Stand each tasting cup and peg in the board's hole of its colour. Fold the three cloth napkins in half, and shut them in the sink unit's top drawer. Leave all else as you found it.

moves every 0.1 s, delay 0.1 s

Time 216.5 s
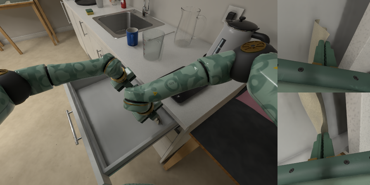C550 R519619316536590524575457550003e565540308 L493619356536590524575457550002e416555301 E500550

R491510494 L491511494501500499500
R491510494502500498500 L492510494501500498500
R491510493502500498500 L491509494501500497500
R490510493501500498500 L491510493
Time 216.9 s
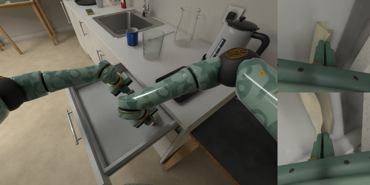C550 R515624314538589526574454549003e559543307 L489624354538589526574454549002e411558298 E500550

R491509494501500498500e481502498 L490510493502500498500
R491509494502500498500 L491510493502500498500
R490509493502500498500 L491509494501500498500
R491510493501499498500 L491510493501500498500
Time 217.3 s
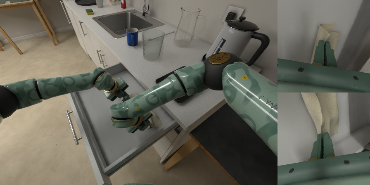C550 R511629311542587528572450548003e551545307 L485629351541587527572451548002e406562294 E500550

R491509493502500498500 L491509493502500498500
R490508493502500498500 L490509493502500497500
R490508493502500498500 L490508493502500497500
R490509493502500498500 L490508493502500498500
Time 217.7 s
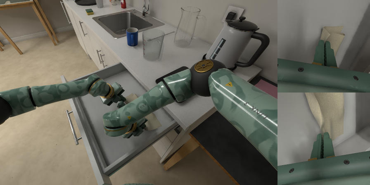C550 R507633308544584530570446547003e544549305 L480633348544585530570447547002e401565290 E500550

R489508493502500498500 L490508493502500498500
R489507492 L489508493501500498500
R489506492501500499500 L489507492501500498500
R490505493501500498500 L490505492501500498500
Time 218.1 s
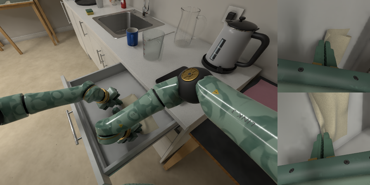C550 R502637305547583532569444546003e536553302 L476637345547582532568443546002e397567285 E500550

R490504493 L490504493501500498500
R492503494501499499500 L492503495
R495502496 L495503497
L497503498
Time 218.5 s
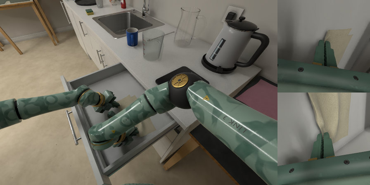C550 R499638303549581533567441545003e530555299 L472638343549581533567441545002e392568281 E500550

hold
hold
R499498499499500501517 L499498499500500501518
R499494498 L499494499
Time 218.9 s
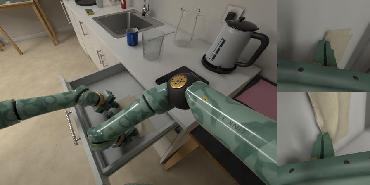C550 R498638303549580533567441545003e529555299 L471638342549581533567441545002e392568281 E500550

R498495498 L499496499499500501500e499494503
R499498500500501501500
hold
hold
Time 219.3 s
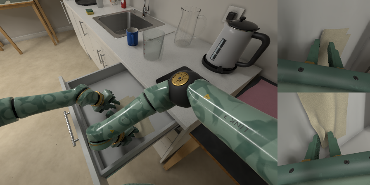C550 R498636302548581532568442545020e530553299 L472637342549581532568442545020e392566281 E500550

hold
L500499500
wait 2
R497496497499500501511 L496495497500500501510
R493491495498500502500 L492490494499500502500
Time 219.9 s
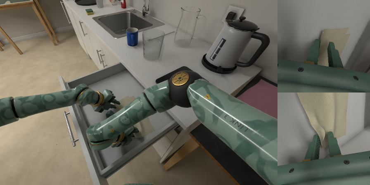C550 R498636302548581532568442545020e530553299 L472636342548581532568442545020e392566282 E500550

R491484494497500504500 L491484493497500504500
R492478494496499506500 L492478494496500506500
R496474497495499508500 L496474496494500508500
R500473499493500509500 L500472499493500510500
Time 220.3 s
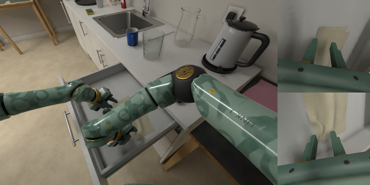C550 R495630300543585529571448548031e532549301 L468630340543585530571447547030e389561281 E500550

R502472500493501510500 L503470501492500511500
R503471501493500510500 L504469501492500511500
R504470502492500510500 L504469501493500511500
R505470502492500510500 L504469501493500510500e519471519
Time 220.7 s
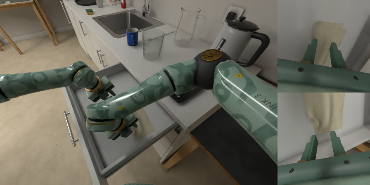C550 R495617300529594520578465552031e545542306 L468617340530593520578464552030e393551289 E500550

R507471503494497508500 L504470501493497509500
R511473505495494506500e529490502 L503471500495494507500
R514474507496492504500e530489501 L503473498496491505500
R516475508497490503500 L503474498497490504500
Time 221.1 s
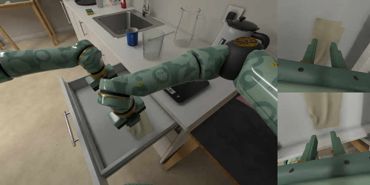C550 R498604302516598512579481559031e559537308 L469604340516598512579480558030e399540295 E500550

R517475509497489503500 L504475498497490503500
R517475510497490503500 L504474497497489503500
R517475510497490502500 L504474497497489503500
R516475510497489502500 L505475496496490503500
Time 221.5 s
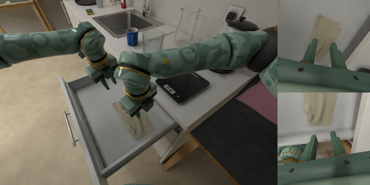C550 R505593306508599509569488571031e572531307 L471592339509599510569487571030e403532297 E500550

R516475511496489502500 L505475496496490503500
R516475511496490502500 L505475496496489503500
R516475510496490502500 L505475496496489502500
R516476510496489502500 L506476495496489502500
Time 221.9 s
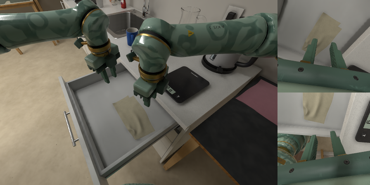C550 R512581311503600505556494582031e582524304 L473581338504600505556494582030e408525299 E500550

R516480510497488501500 L507480493497489502500
R517485510498488500500 L508485491498488501500
R516489509499488500500 L507489490499488501500
R515493508499488500500 L507492489499488500500
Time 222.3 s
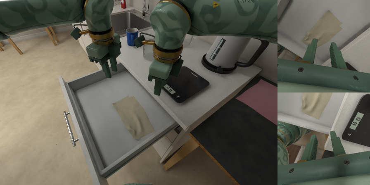C550 R520573316500600500540500591031e589519301 L476573335501600501541499591030e411520300 E500550

R514495508500488499500 L508495488500487500500
R514496508500488499500 L508497487500487500500
R513496507500488500500 L508497487500488500500
R512497506500489500500 L508497488499490500500
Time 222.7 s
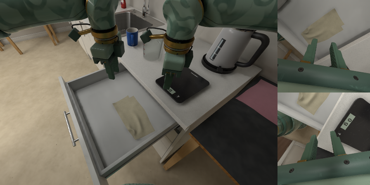C550 R526570320500600500522500597031e594516298 L479570330500600501522499598030e413520300 E500550

R508498504500492499500 L506497491499492500500
R505498503500495499500 L504498494500495500500
hold
L501500499500499500500
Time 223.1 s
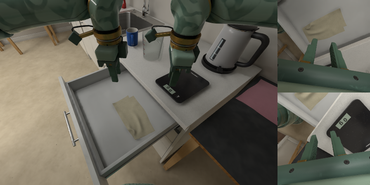C550 R530569322500600500509500600031e596515296 L482569326500600500509500600030e414520300 E500550

hold
hold
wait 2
L499499499
hold
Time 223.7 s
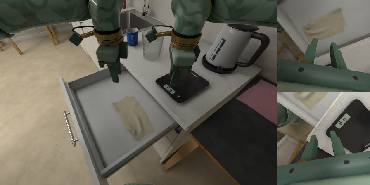C550 R530569322500600500509500600031e597515296 L482569326500600500509500600030e414520301 E500550

hold
hold
B500500498
B501499492
B503498482
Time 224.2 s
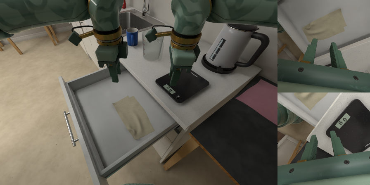C550 R530569322500600500509500600031e597515296 L482569326500600500509500600030e415520301 E500550

B505498472
B506497463
B507496455
B508495447
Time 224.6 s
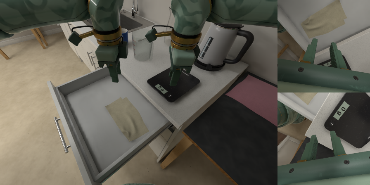C550 R530569322501600500509500600031e599515295 L482569326500600500509500600030e416520303 E500550

B509494440
B510494435
B511494430
B512493425
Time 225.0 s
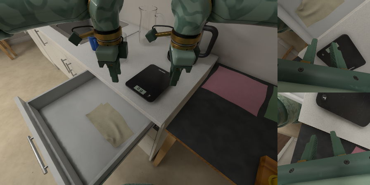C550 R530569322500600500509500600031e596515296 L482569326500600500509500600030e414520300 E500550

B512493422
B512493421
B512492422
B512492423
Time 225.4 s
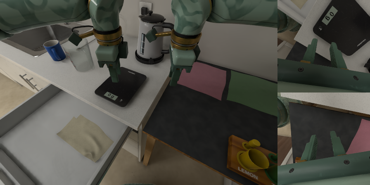C550 R530569322500600500509500600031e596515296 L482569326500600500509500600030e414520300 E500550

B512493424
B511493427
B511494432
B510495438
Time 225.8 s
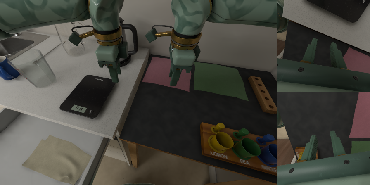C550 R530569322500600500509500600031e597515296 L482569326500600500509500600030e414520300 E500550

B508495444
B507495452
B507496460
B505497468
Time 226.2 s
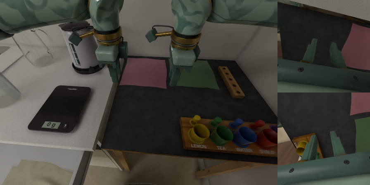C550 R530569322500600500509500600031e596515296 L482569326500600500509500600030e414520300 E500550

B503498478
B502499488
hold
hold
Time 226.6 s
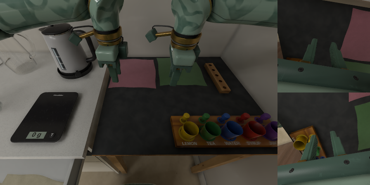C550 R530569322500600500509500600031e596515296 L482569326500600500509500600030e414520301 E500550

R497503504500500500497 L498504504500500500497 B500500500
R495508510500499500492 L496508509500499500493
R492515517500498500500 L494514515500498500500
R489519521500498500495 L492519519500498500495
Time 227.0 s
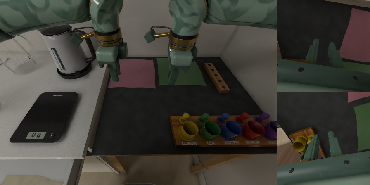C550 R529571324500600499509501600023e595516298 L481571328500600500508500600023e414521301 E500550

R488520523501498500500 L491521521500498500500
R488520524501498500495 L491521521501498500495
R488520524501498500500 L491521521501498500500
R488520523501497500496 L491520521500498500496
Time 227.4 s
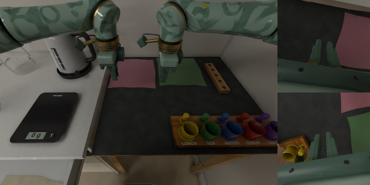C550 R524580334500600499506501600013e587521302 L478580337500600500505500600013e414526302 E500550

R488520524501497500500 L491521521500498500500
R488520524501498500500 L491521521501498500500
R488521523501498500500 L491521521501498500500
R489521523501497500493 L492522520501498500492
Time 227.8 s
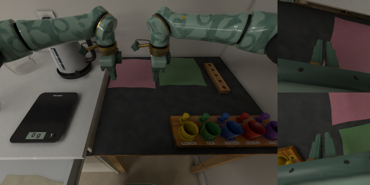C550 R518589345501600499502500600007e577526306 L473590347500600500502500600008e416531303 E500550

R491523521 L494524518501498500500
R493526518501499501500 L495526515
R495528513 L497526510
R498527508 L499524506
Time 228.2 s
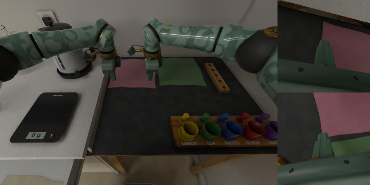C550 R514600354500600500499500600000e567534308 L471601355500600500499500600000e419538304 E500550

R500520504 L500519504
R500513502 L500512502
R500506501 L500505501
hold
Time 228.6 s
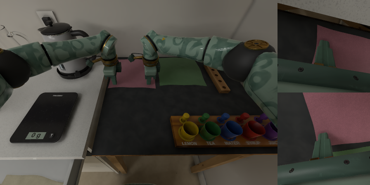C550 R514609357500600500499500600000e564540308 L470610357500600500499500600000e421543304 E500550

hold
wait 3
R500500499 L500500499
R500501499 L500501499
R500502499 L500502499
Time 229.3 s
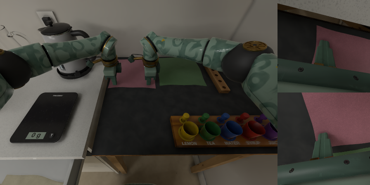C550 R514610357500600500499500600000e564540308 L470610357500600500499500600000e421543304 E500550

R500502500
R500501500 L500501500
R500501499 L500502500
R500502499
